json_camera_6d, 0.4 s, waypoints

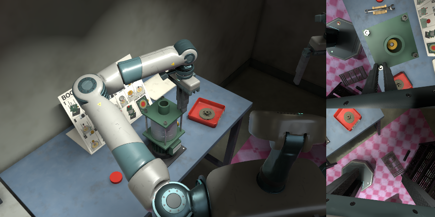R 548 -108 1079, 0 72 70, 99 -10 10, 128. L 75 -3 1189, 0 72 69, -60 -55 58, 14. Base. Camera 1088, 0 -72 -69
{"right": {"position": [0.548, -0.108, 1.079], "rotation": [-0.141, -0.689, 0.710, 0.990, -0.098, 0.102], "gripper": 0.128}, "left": {"position": [0.075, -0.003, 1.189], "rotation": [-0.798, 0.420, -0.432, -0.603, -0.553, 0.576], "gripper": 0.014}, "base": [0.000, 0.000, 0.000]}

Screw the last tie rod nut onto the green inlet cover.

{"right": {"position": [0.548, -0.108, 1.080], "rotation": [-0.141, -0.689, 0.711, 0.990, -0.098, 0.102], "gripper": 0.128}, "left": {"position": [0.075, -0.003, 1.190], "rotation": [-0.800, 0.418, -0.431, -0.600, -0.554, 0.578], "gripper": 0.029}, "base": [0.000, 0.000, 0.000]}
